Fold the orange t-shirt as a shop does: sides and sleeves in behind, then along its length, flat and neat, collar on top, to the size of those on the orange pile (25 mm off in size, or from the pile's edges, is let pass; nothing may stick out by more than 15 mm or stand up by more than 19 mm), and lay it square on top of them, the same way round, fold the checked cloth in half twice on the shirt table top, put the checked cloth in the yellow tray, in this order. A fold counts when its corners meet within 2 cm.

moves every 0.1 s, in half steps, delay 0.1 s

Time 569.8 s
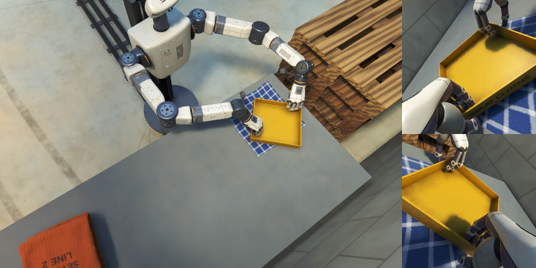C566 R575796388500600500599500484024t515526624i521564625m504567625r488563622l472568610e469745379 L630796424501600500516500599018t516470625i521438626m504435625r488436622l472432609e586752511

Rt500503500i500495500m500496500r500494500l501494500 Lt499495500i500507500m500505500r500506500l500506500
Rt500503500i500495500m500496500r500494500l501494500 Lt500494500i500507500m500506500r500506500l500506500
Rt499503500i500495500m500496500r500494500l500494500 Lt500494500i500507500m500506500r500506500l500506500
Rt499504500i500494500m500496500r500494500l500494500 Lt500494499i500504499m500506499r500506500l500506500
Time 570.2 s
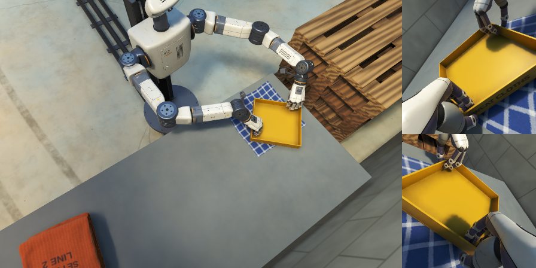C566 R575796388500600500599500484016t516529624i521558626m504562625r487556622l473561610e469745379 L630796424501600500516500599005t515464625i521445626m504442626r488443622l472440610e586752511

Rt500504501i500494500m500496501r500499499l500494500 Lt500494500i500502499m500506500l500506500
Rt500504500i500494499m500496500l500495500 Lt501491497i499507497m500501499r500502499l500509500
Rt500505500i500499499m500495500 Lt502478491i499513495m500503498r500504498
Rt500506500m500495500 Lt504466483i498519492m500506496r501505498
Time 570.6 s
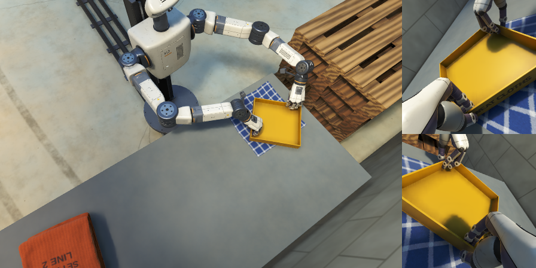C566 R575796388500600500599500484006t515533624i521554626m504557625r487554622l472554610e469745379 L630796424501600500516500599000t515463626i521448626m504446625r487447622l472448610e586752511

Rt500505500m500495500 Lt505462480i498520491m501508496l502503499
Rt500505500m500496500 Lm501506497r501504498
Rt501506498i500497499m500498499l500497500 Ll502503498
Rt502519492i499490496m500495496r500498499
Rt504530485i499483493m500491495r501496499l501497499 Ll501503499
Rt504533483i499482492m500490495l502497499
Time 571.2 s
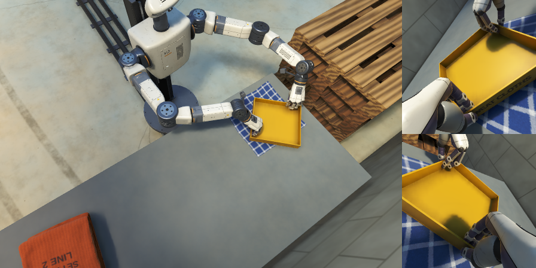C566 R575796388500600500599500484000t515539624i521553625m504553625r487554621l471552610e469745379 L630796424501600500517500599000t515462625i521449626m505448624r488448622l472449610e586752511

Rm501490495r501497499
Rr500497499l501497499
hold
hold
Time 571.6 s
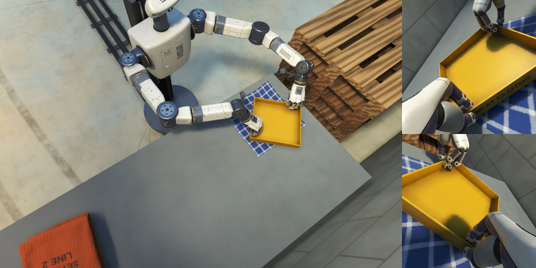C566 R575796388500600500599500484000t515540624i518552625m505553625r487553621l471552610e469746379 L630796424501600500517500599000t515461625i521449626m505448624r488448622l472449610e586752511

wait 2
R500496500 L501496502
R500492500 L501494502l502504498
R500488500 L500488500
R499484498 L500484500
R499480498e500486500 L500478500498498501500
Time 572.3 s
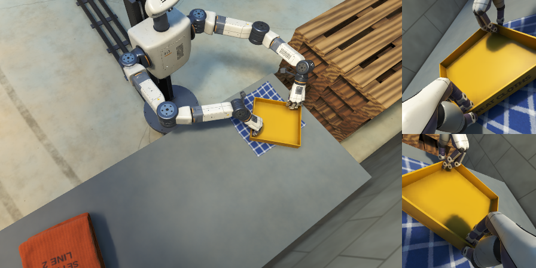C566 R575795388500600500599500484000t515540624i518552625m505553625r487553621l471552610e469745379 L630795424500600500517500599000t515461625i521449626m505448624r488448622l472449610e586752511

R499476498e496480500 L500476500
R500476500 L501474502500496500500e503486501
R500476500500502500500 L501478502
R500474500i502483492r501496498l503496498 L503472501
